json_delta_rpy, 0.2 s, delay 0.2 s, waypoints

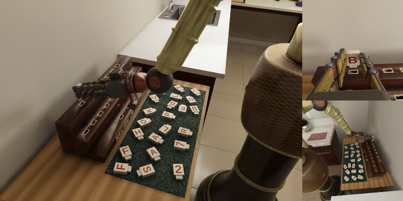R 619 574 207, 89 31 -34, 33 -95 0, 33. Camera 76 970 645, 45 -67 -60, -81 -59 5

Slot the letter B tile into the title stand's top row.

{"arm": {"position": {"x": -4.1, "y": -1.0, "z": -1.2}, "grip": 0.17}}
